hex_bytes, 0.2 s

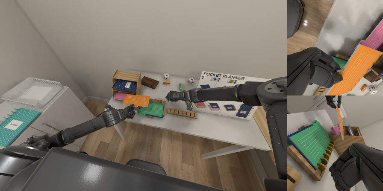R 185 567 410, -8 93 35, -97 -16 21, 0, tips 18 37 68, 15 41 105, 5 36 63, -8 34 55, -19 32 50. L -70 536 340, 52 12 84, 0 -99 14, 0, tips 13 -32 104, 20 -44 105, 7 -43 105, -8 -35 48, -18 -34 43. Base. Camera 1466, 0 78 63, 100 0 0

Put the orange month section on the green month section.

8027FC7FE800800800FFF80080080080080080080080080080080080080080080061F6DC87D8188037F6FFF800800800800800800800800800800800800800800800800800800
